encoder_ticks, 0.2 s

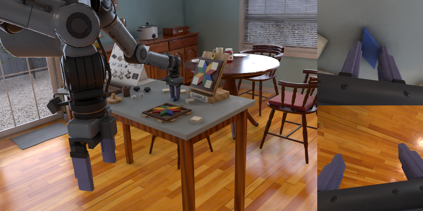R joints -32 107 14 119 -67 4 127, 356 -448 280, 0 0 -100, 0 100 0, 94. L joints 13 34 68 40 2 -76 -10, 217 790 24, 0 0 -100, -90 43 0, 31. Torso joints 689. Base. Camera 646 -936 607, -28 90 -34, 96 28 -7
1687,3262,2210,3403,1285,2089,3487,94,2199,2440,2822,2501,2068,1180,1939,31,689,0,0,2048

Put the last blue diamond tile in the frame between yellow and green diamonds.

1687,3262,2210,3403,1285,2089,3487,94,2199,2439,2822,2502,2068,1180,1939,0,689,0,0,2048
